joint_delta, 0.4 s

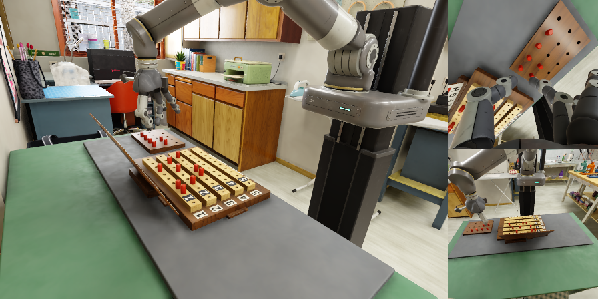R joints -9 64 -61 82 30 80 56, 618 -299 122, -6 -5 -100, -73 -68 7, 21, tips 0 -23 176, 30 124 158, 0 21 178, -30 120 161. Torso joints 845. Camera 817 528 362, -47 -80 -37, -87 49 6

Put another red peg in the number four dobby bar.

R633563516342490547477501t500500500i500501500m500499500r500505495
